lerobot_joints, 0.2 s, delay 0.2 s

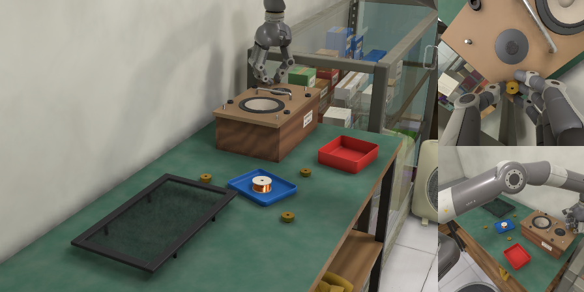R joints 36 69 -13 43 -8 81 -100, 637 -490 148, 2 1 -100, 86 50 3, 23, tips 0 -22 176, 30 14 176, 0 25 179, -30 17 177. Torso joints 843. Base. Camera 378 1218 683, 22 -88 -41, -97 -24 -1
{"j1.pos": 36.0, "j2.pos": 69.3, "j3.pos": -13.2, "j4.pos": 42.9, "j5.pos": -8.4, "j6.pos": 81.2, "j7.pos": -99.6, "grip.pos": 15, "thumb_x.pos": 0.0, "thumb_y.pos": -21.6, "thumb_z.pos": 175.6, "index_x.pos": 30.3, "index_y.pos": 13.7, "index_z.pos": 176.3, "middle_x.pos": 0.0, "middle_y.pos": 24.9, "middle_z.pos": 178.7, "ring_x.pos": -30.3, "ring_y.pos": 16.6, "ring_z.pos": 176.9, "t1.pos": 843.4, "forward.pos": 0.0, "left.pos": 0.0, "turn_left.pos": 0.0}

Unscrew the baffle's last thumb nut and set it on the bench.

{"j1.pos": 38.9, "j2.pos": 71.5, "j3.pos": -5.9, "j4.pos": 37.5, "j5.pos": -17.5, "j6.pos": 85.7, "j7.pos": -141.4, "grip.pos": 5, "thumb_x.pos": 0.0, "thumb_y.pos": -12.4, "thumb_z.pos": 171.9, "index_x.pos": 30.3, "index_y.pos": 14.2, "index_z.pos": 176.2, "middle_x.pos": 0.0, "middle_y.pos": 15.4, "middle_z.pos": 176.6, "ring_x.pos": -30.3, "ring_y.pos": 16.9, "ring_z.pos": 176.8, "t1.pos": 843.4, "forward.pos": 0.1, "left.pos": 0.0, "turn_left.pos": 0.0}
